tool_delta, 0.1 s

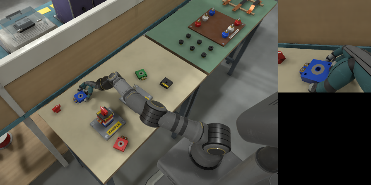R -285 938 639, -58 65 -50, -65 1 76, 36, tips 13 5 104, 13 72 105, 5 36 63. Base. Camera 950, 1 82 58, 100 -1 0

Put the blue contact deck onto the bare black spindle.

R500500500500500500493t500505500i500493500m500500500
